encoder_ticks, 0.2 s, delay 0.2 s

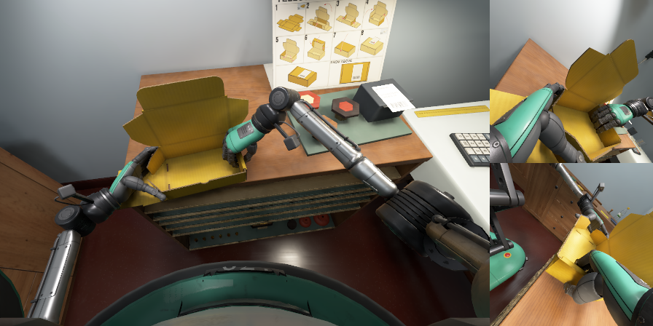R joints 38 18 -45 83 71 -81 -66, 422 12 846, -1 4 -100, -27 96 4, 5, tips 16 38 123, 21 57 125, 4 58 124, -12 58 121, -27 75 110. L joints -22 13 17 102 108 -55 -10, 378 207 878, 19 -97 -12, -98 -20 2, 96, tips 14 32 111, 21 -124 111, 4 -125 112, -13 -125 110, -27 -119 91. Torso joints 316. Base. Head 0 54. Camera 94 -2 1358, 54 0 -84, 0 -100 0
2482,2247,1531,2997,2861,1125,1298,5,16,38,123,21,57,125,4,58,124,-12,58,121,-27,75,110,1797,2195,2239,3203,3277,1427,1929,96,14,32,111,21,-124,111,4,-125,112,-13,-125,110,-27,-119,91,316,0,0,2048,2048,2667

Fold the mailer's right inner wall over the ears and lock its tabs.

2473,2246,1553,2984,2895,1130,1274,0,21,75,101,20,37,115,4,48,119,-12,52,119,-28,73,110,1808,2192,2239,3172,3293,1412,1931,96,15,31,111,21,-122,112,5,-125,112,-13,-124,111,-27,-122,85,316,0,0,2048,2048,2667
